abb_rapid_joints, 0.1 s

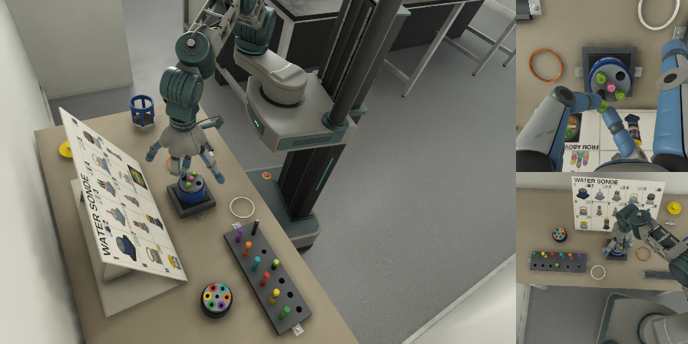R joints 62 -114 44 76 -1 60 -4, 430 229 131, 0 0 -100, 55 84 0, 7, tips 0 -13 156, 105 0 153, 0 13 157, -98 0 155. Torso joints 589. Camera 525 795 819, -32 -57 -76, -94 31 16
MoveAbsJ [61.8,-113.7,44.1,75.7,-0.5,60.1,-4.2], vmax, fine, tool0;
g_MoveTo 7.3;
Set_thumb [0.0,-13.3,156.0];
Set_index [104.9,0.0,152.8];
Set_middle [0.0,13.0,156.6];
Set_ring [-97.8,0.0,155.4];
Set_torso [588.9];

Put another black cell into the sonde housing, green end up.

MoveAbsJ [61.9,-113.9,44.5,76.1,-0.5,59.3,-4.2], vmax, fine, tool0;
g_MoveTo 0.0;
Set_thumb [0.0,3.7,145.9];
Set_index [105.1,0.0,152.7];
Set_middle [0.0,-13.1,138.4];
Set_ring [-97.4,0.0,155.6];
